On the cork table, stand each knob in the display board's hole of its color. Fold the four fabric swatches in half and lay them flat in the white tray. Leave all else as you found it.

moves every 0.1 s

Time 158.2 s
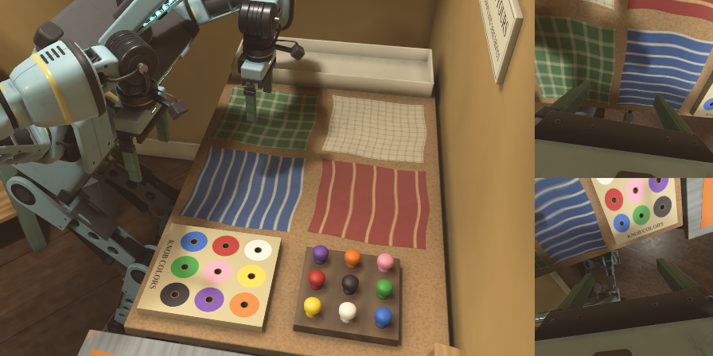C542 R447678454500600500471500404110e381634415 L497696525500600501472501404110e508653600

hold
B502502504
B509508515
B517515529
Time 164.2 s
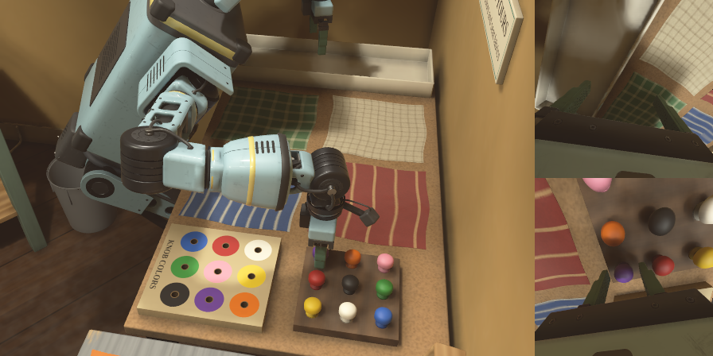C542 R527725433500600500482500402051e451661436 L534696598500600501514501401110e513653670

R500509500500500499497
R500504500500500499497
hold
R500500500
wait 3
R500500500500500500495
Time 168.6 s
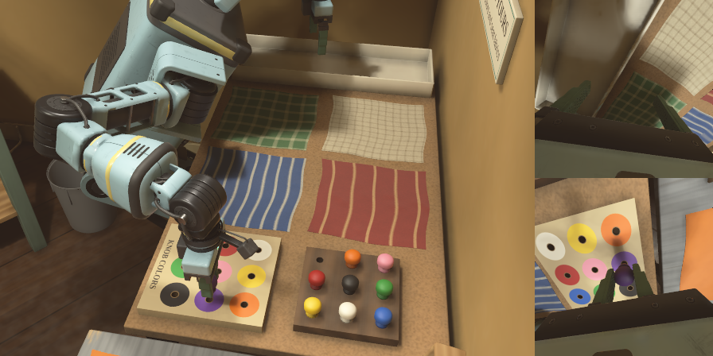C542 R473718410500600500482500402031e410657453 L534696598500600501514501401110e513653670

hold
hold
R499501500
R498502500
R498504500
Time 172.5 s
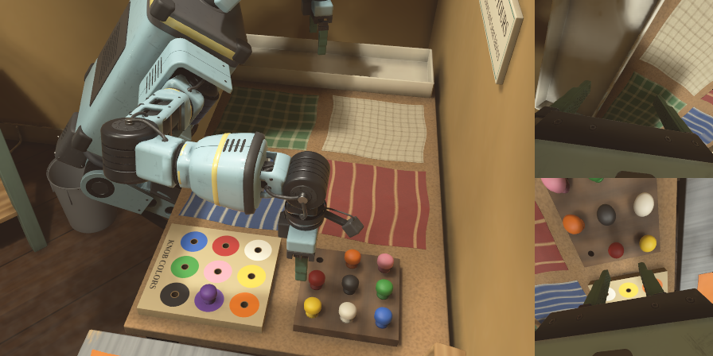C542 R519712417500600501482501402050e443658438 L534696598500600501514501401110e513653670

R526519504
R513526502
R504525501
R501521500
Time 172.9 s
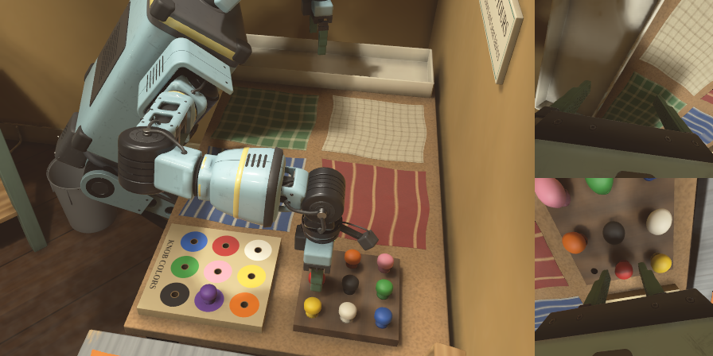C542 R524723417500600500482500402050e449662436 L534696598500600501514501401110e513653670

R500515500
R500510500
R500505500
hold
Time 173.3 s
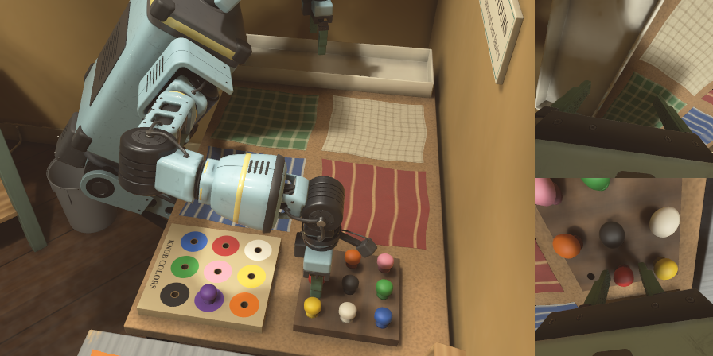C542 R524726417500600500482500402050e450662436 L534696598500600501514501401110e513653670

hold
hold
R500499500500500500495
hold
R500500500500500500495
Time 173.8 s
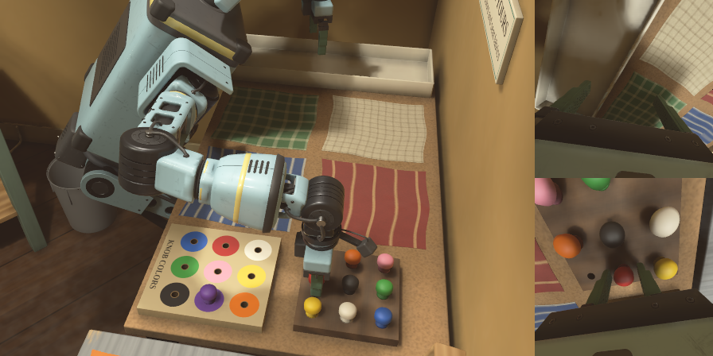C542 R524726417500600500482500402045e450662436 L534696598500600501514501401110e513653670

hold
R500500500500500500495
hold
R500500500500500500495
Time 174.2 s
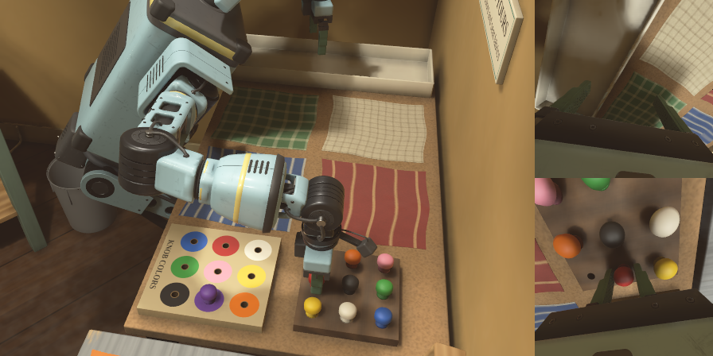C542 R524726417500600500482500402035e450662436 L534696598500600501514501401110e513653670

hold
R500500500500500500495
hold
R500500500500500500495
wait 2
R500497500
R500493500
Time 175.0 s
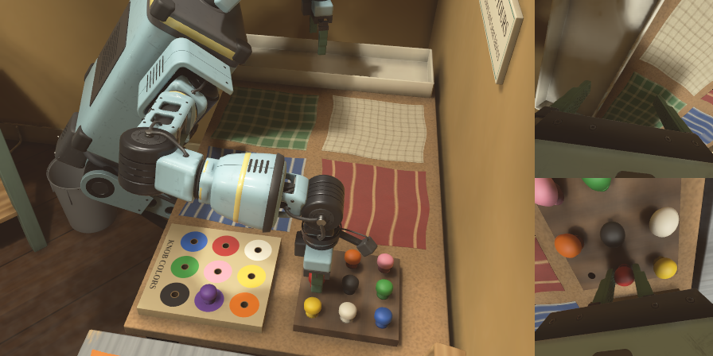C542 R524725417500600500482500402031e450662436 L534696598500600501514501401110e513653670

R500488500
R499483500
R498477500
R495474502
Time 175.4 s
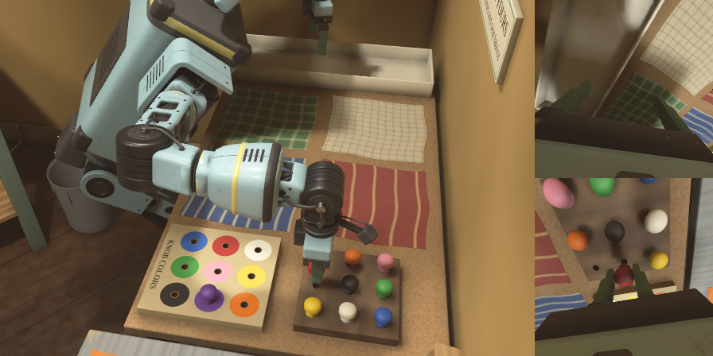C542 R523717418500600500482500402031e449661436 L534696598500600501514501401110e513653670

R485478509e484494504
R474484515
R467492519
R465498520500500501500
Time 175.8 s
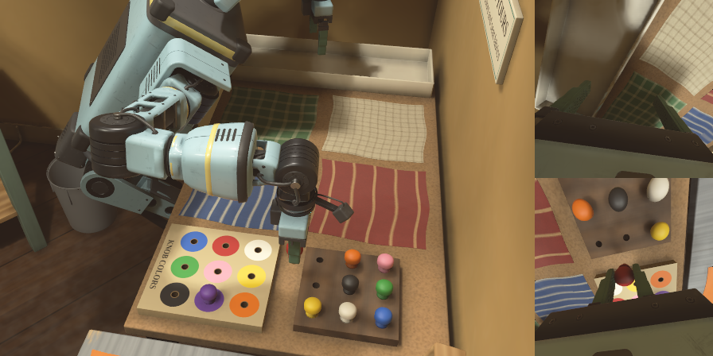C542 R511711424501600500482500402031e438656440 L534696598500600501514501401110e513653670

R465501521
R464501521
R464500520
R464499520e464500520
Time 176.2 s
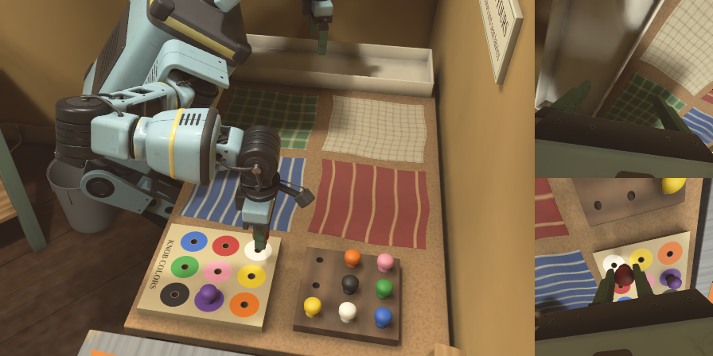C542 R496711434500600500482500402031e422653447 L534696598500600501514501401110e513653670

R465500520500500500500e464513517
R466501519e466525513
R470504517e471531510
R476508513500500501500e478532507
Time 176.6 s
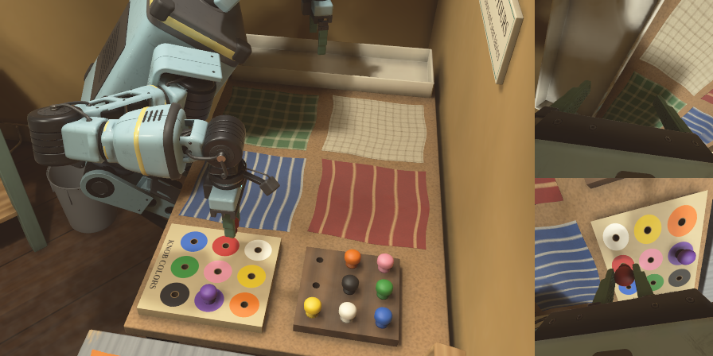C542 R482712442501600500482500402031e407662454 L534696598500600501514501401110e513653670

R484512508e487523505
R492514504e493511504
R497512502e497504502
R500509500
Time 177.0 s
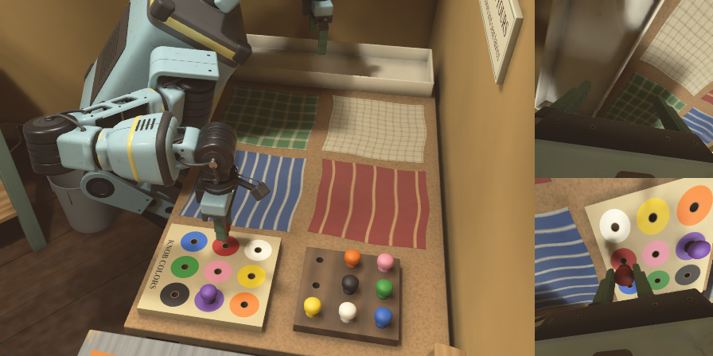C542 R478718443500600500482500402031e403669455 L534696598500600501514501401110e513653670

hold
hold
hold
R501501500
R501503500
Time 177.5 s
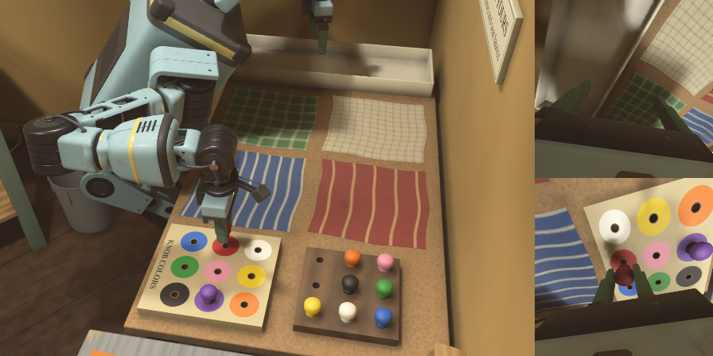C542 R479719443500600500482500402031e403669455 L534696598500600501514501401110e513653670

R501506500
R502507500
R501508500
R500509500
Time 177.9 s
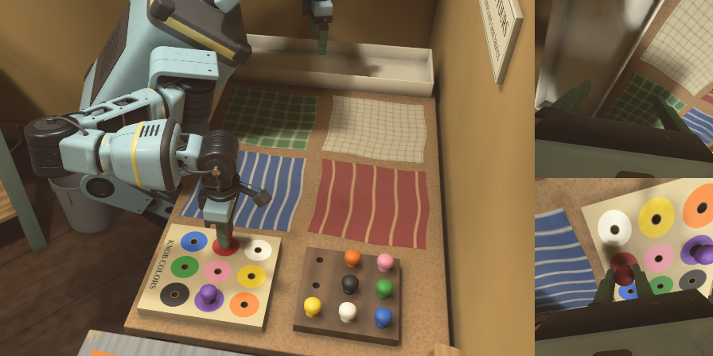C542 R479722444500600500482500402031e403669455 L534696598500600501514501401110e513653670

R500509500
R500509499
R500506499
R500504499
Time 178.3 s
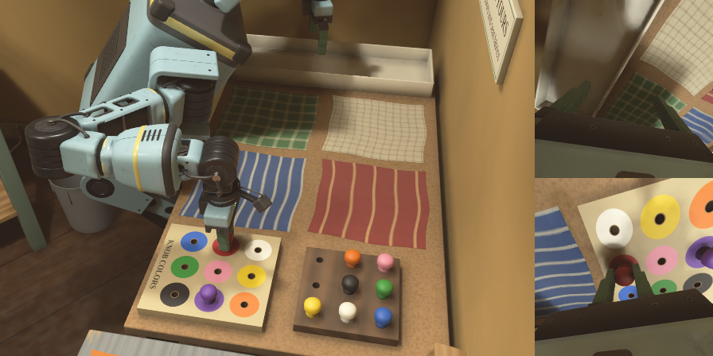C542 R479725444500600500482500402031e403670455 L534696598500600501514501401110e513653670

hold
hold
hold
R500500500499500500519
hold
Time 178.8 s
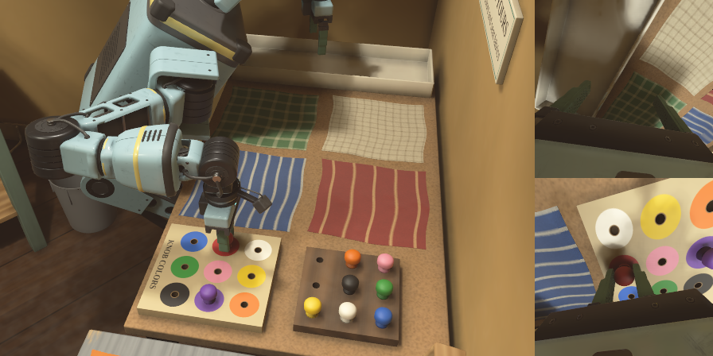C542 R479726444500600500482500402039e403670455 L534696598500600501514501401110e513653670

hold
hold
hold
hold
R500497500
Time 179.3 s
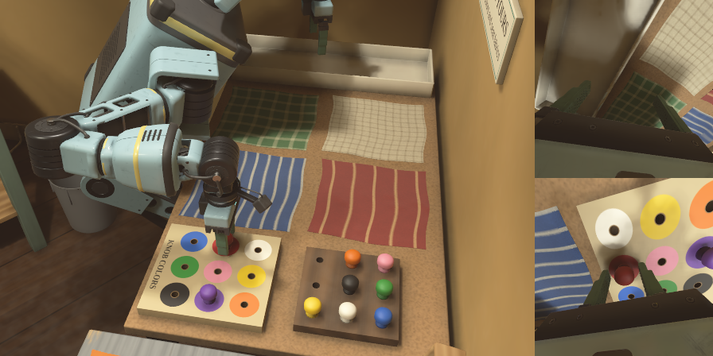C542 R479726444500600500482500402050e403670455 L534696598500600501514501401110e513653670

R500492500e499502500
R500487500
R500482500501500500500
R501477498
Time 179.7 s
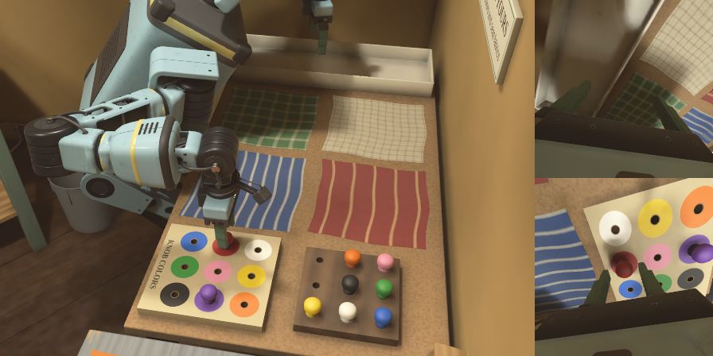C542 R479719443500600500482500402050e403669455 L534696598500600501514501401110e513653670

R505475494
R515480485
R524488477e525497480
R529495471e529499478
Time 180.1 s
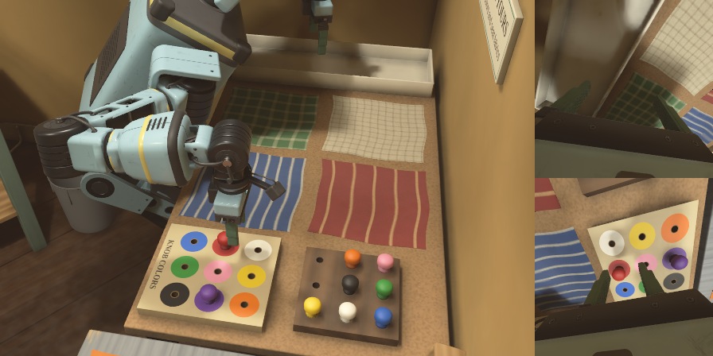C542 R487711436500600500482500402050e410666450 L534696598500600501514501401110e513653670

R531499469e532500479
R531500469
R531500469500500499500
R531500469
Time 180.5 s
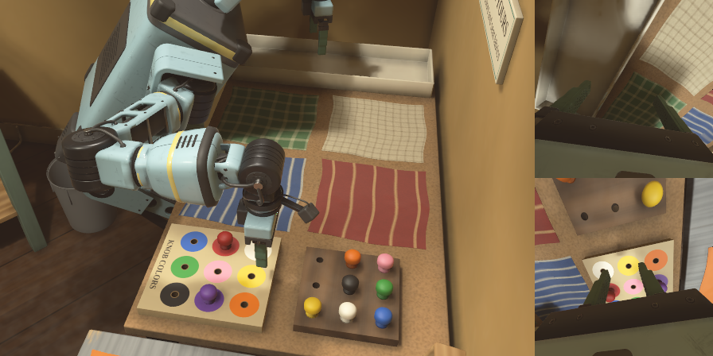C542 R500711422500600501482501402050e425666441 L534696598500600501514501401110e513653670

R531500469
R531500469
R531501469
R529505470
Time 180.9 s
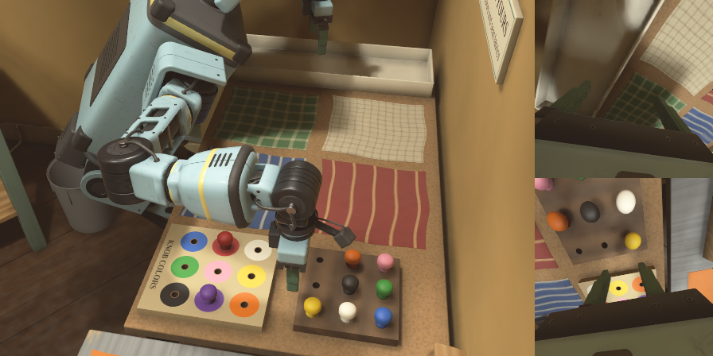C542 R514711408500600501482501402050e441668436 L534696598500600501514501401110e513653670

R527510473
R518519482
R509526491
R502525497
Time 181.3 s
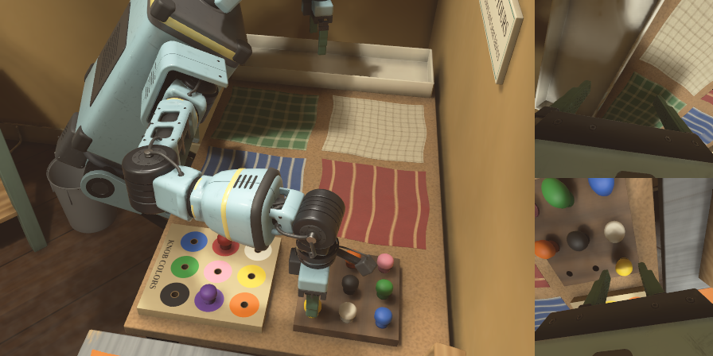C542 R521720402500600501482501402050e451671434 L534696598500600501514501401110e513653670

R500521499e499504499
R500515500e499505499
R501509500
R500504500
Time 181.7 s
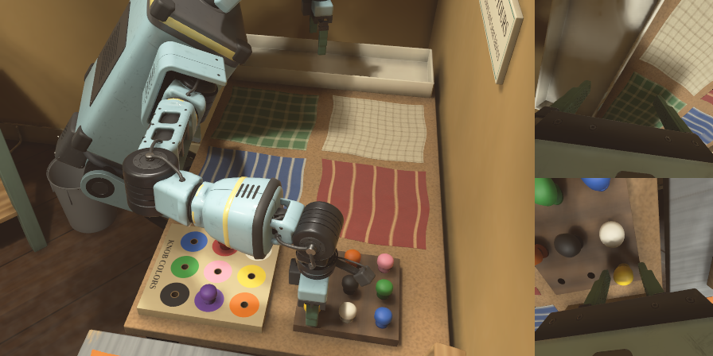C542 R521726402500600500482500402050e451672433 L534696598500600501514501401110e513653670

hold
hold
hold
R500500500500500500495
hold
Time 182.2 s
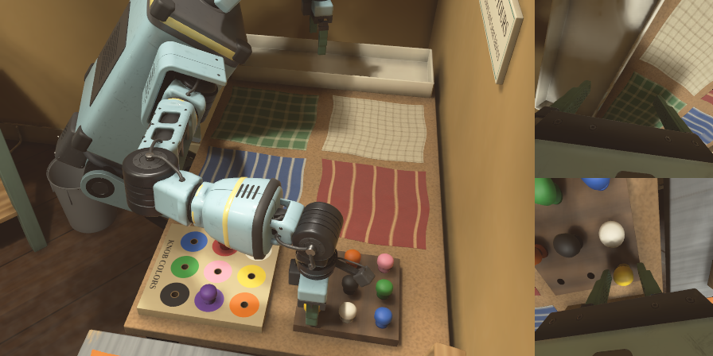C542 R521726402500600500482500402045e451672433 L534696598500600501514501401110e513653670

R500500500500500500495
hold
R500500500500500500495
hold
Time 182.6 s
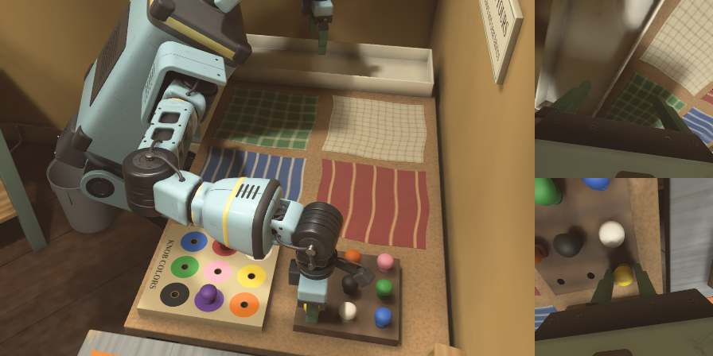C542 R521726402500600500482500402036e451672433 L534696598500600501514501401110e513653670

R500500500500500500495
hold
R500500500500500500495
hold
R500500500500500500495
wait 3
R500497500
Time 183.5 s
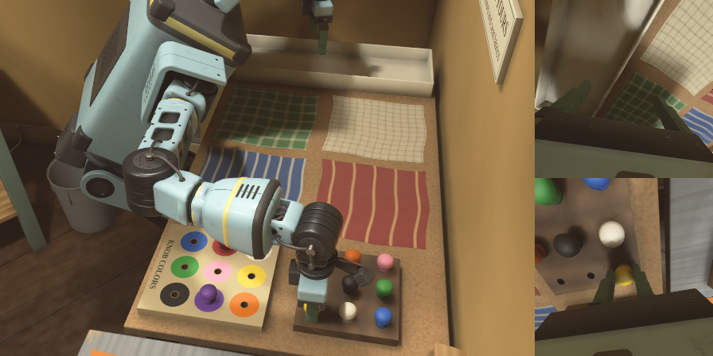C542 R521726402500600500482500402031e451672433 L534696598500600501514501401110e513653670

R500493500
R500487500
R499482500
R498477501
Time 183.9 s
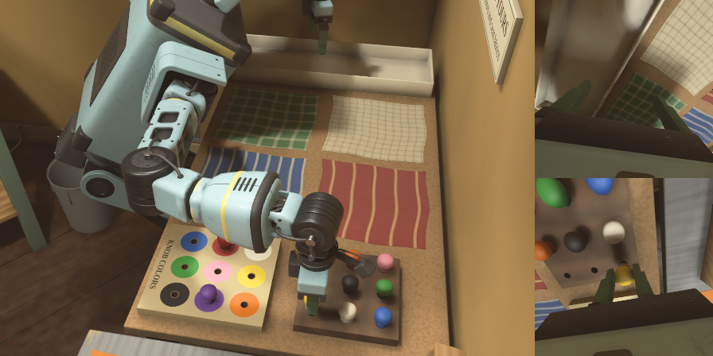C542 R520720402500600500482500402031e451672434 L534696598500600501514501401110e513653670

R494474504
R484478512
R475485519
R469492524
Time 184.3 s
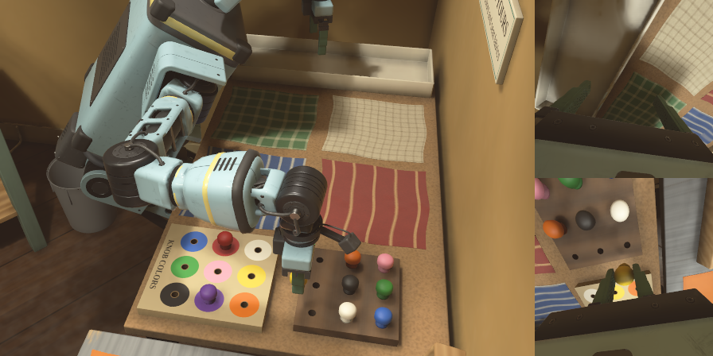C542 R513711408500600500482500402031e444668435 L534696598500600501514501401110e513653670

R467498526
R467500526e463497512
R467501526e463499514
R471504522500500501500e470499513
